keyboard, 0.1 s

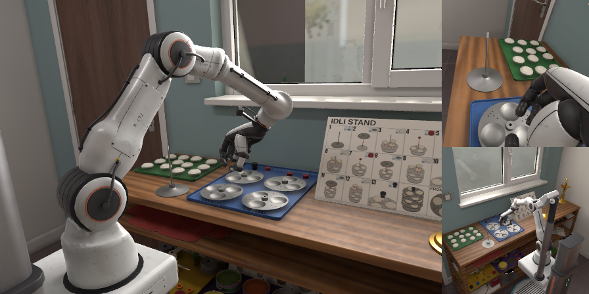R 2 380 1126, -35 92 -16, -43 0 90, 19, tips 24 38 154, 24 95 156, 9 62 105, -14 57 94, -30 56 85. Base. Camera 1312, -1 25 97, 100 6 0

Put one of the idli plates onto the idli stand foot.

> d10 f6 s6 q2 x1
